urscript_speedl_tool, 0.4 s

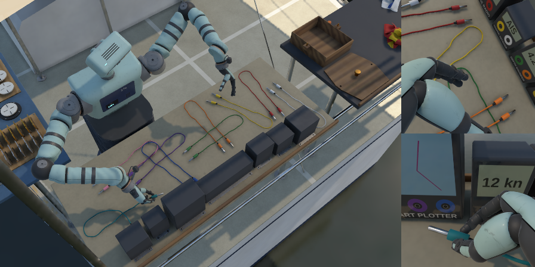R -264 1564 673, 60 75 29, 30 13 -94, 2, tips 13 30 104, 13 51 104, 6 38 53. L 82 1409 1139, -18 50 -85, -65 -71 -28, 81, tips 13 10 103, 18 -89 104, 3 -90 105. Base. Camera 1628, -3 84 54, 100 3 0

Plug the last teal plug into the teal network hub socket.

speedl(in_tool([0.063, -0.057, 0.038, -0.05, 0.15, 0.68]), a=5) # right
rq_move(255) # right
set_thumb([0.000, 0.000, 0.000]) # right
set_index([0.000, 0.000, 0.000]) # right
set_middle([0.000, 0.000, 0.000]) # right
speedl(in_tool([0.001, -0.001, 0.001, 0.00, 0.00, 0.00]), a=5) # left
rq_move(0) # left
set_thumb([0.000, 0.000, 0.000]) # left
set_index([0.000, 0.000, 0.000]) # left
set_middle([0.000, 0.000, 0.000]) # left
set_base([0.000, 0.000, 0.000])
